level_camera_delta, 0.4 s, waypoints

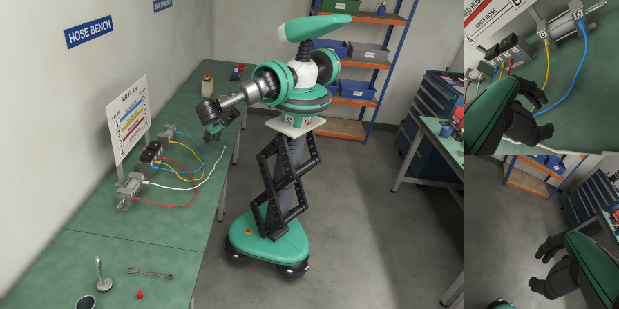R 319 821 1835, 1 100 0, 70 0 72, 32, tips 15 23 125, 24 70 125, 6 70 125, -10 40 66, -21 39 60. L -57 900 1467, -2 100 3, 98 1 20, 33, tips 15 -23 124, 24 -71 125, 6 -70 125, -10 -40 66, -21 -39 60. Base. Camera 992, 4 56 83, 100 -6 0

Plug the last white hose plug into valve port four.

R500500500t500499500i500500500m500500500r500500500l500500500 L575543567501542503499t500500500i500500500m500500500r500500499l500500500 B500500500
